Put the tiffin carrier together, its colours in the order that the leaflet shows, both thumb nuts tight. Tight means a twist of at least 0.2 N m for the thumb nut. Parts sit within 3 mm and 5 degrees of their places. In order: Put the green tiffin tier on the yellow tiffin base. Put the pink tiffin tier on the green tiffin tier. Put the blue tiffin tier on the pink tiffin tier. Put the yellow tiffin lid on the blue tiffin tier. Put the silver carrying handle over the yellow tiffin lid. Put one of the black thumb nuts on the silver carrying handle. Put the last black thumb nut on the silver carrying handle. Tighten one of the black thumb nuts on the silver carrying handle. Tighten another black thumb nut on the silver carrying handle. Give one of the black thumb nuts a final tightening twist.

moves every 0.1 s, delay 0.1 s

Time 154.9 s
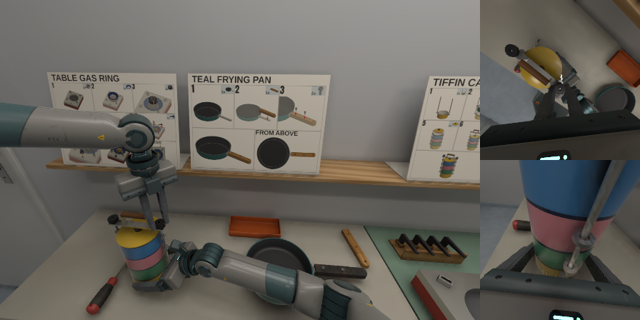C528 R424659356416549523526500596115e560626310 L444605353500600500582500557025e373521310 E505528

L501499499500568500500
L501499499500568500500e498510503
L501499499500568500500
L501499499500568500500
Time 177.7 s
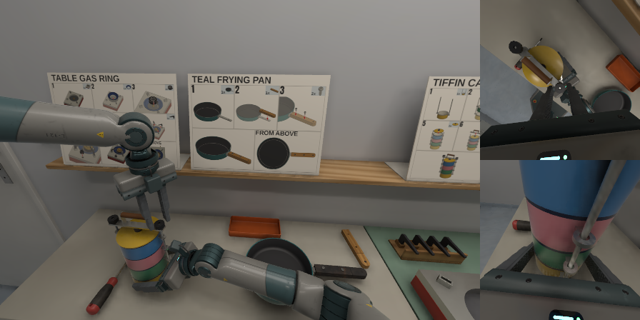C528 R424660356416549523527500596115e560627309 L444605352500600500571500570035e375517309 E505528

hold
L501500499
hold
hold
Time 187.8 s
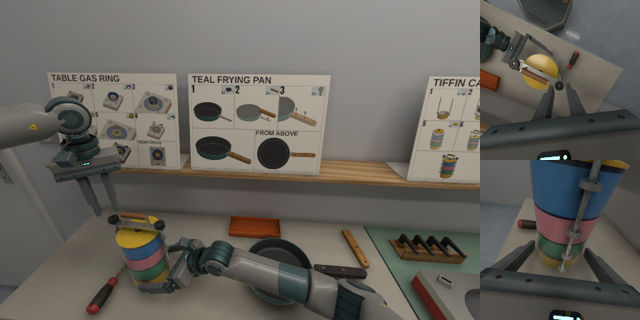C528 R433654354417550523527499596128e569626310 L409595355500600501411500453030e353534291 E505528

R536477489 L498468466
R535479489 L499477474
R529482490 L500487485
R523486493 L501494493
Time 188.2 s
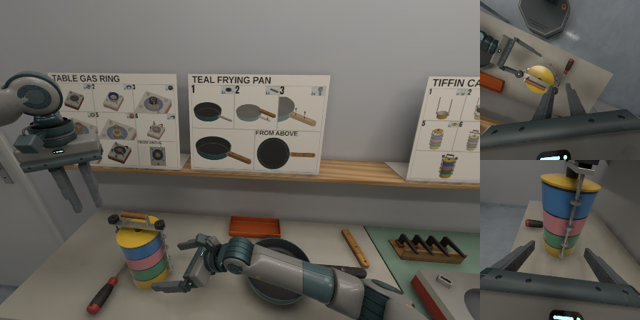C528 R445646350417550523527499596128e582625309 L408582344500600501412500453030e350532285 E505528

R513491496
hold
hold
hold
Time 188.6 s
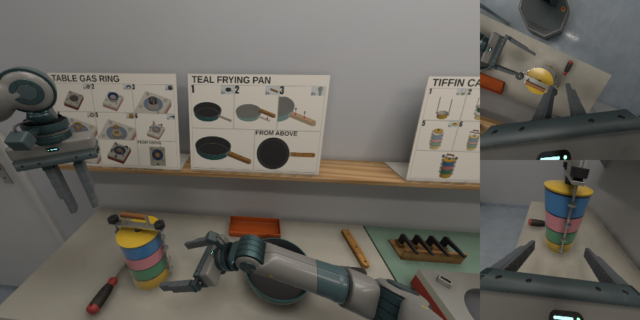C528 R451643349417550523526500596128e587623308 L408581343500600500411500453030e350532284 E505528

hold
hold
hold
hold
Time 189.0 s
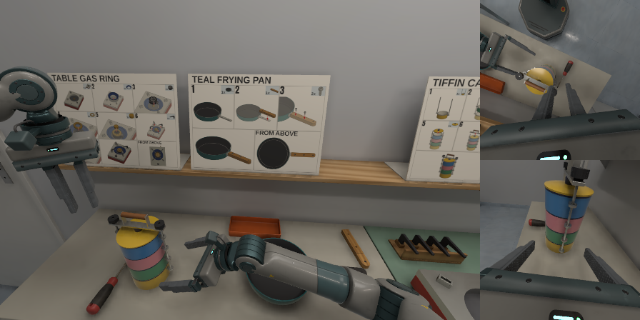C528 R451643349417550523526500596128e588623309 L408581343500600500411500453030e350532284 E505528

hold
hold
hold
hold
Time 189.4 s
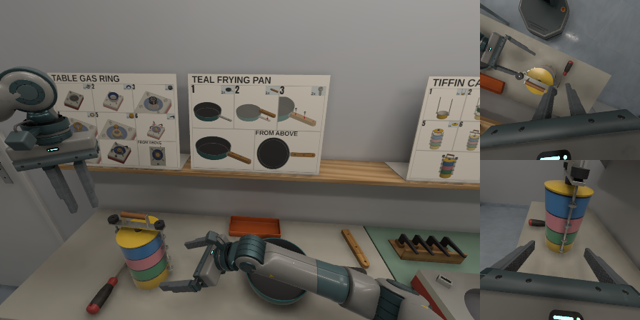C528 R451643349417550523526500597128e587623309 L408581343500600500411500453030e350532284 E505528

done
